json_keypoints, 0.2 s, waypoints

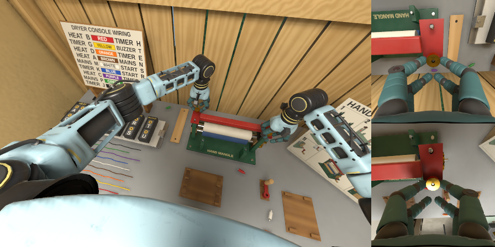R 479 -265 1019, 0 0 -100, -5 -100 0, 22, tips 18 -19 131, 19 19 131, -19 10 129, -19 -11 129. L 571 63 1018, 0 0 -100, 5 100 0, 22, tips 18 19 131, 19 -19 131, -19 -9 128, -19 9 129. Base. Camera 122 16 1549, 53 13 -84, 24 -97 0
{"right": {"points": [479.4, -265.0, 1139.2, 480.0, -244.1, 1019.3, 477.9, -285.6, 1019.2], "thumb": [18.2, -18.9, 130.7], "index": [18.6, 18.9, 130.7], "middle": [-18.6, 10.5, 128.8], "ring": [-18.6, -10.9, 128.9]}, "left": {"points": [570.8, 63.5, 1138.3, 572.0, 84.4, 1018.3, 569.9, 42.5, 1018.3], "thumb": [18.3, 19.0, 130.8], "index": [18.6, -19.1, 131.2], "middle": [-18.6, -8.8, 128.2], "ring": [-18.6, 9.3, 128.5]}, "base": [0.0, 0.0, 0.000]}

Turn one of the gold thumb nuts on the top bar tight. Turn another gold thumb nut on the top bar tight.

{"right": {"points": [480.5, -275.5, 1140.0, 469.3, -253.5, 1020.1, 492.2, -296.7, 1020.0], "thumb": [18.2, -21.9, 130.7], "index": [18.6, 22.9, 130.7], "middle": [-18.6, 14.5, 128.8], "ring": [-18.6, -13.9, 128.9]}, "left": {"points": [567.3, 73.1, 1138.4, 555.9, 94.6, 1018.4, 578.7, 51.8, 1018.3], "thumb": [18.3, 22.1, 130.8], "index": [18.6, -22.1, 131.2], "middle": [-18.6, -12.9, 129.2], "ring": [-18.6, 12.3, 128.5]}, "base": [-0.3, 0.3, 0.000]}
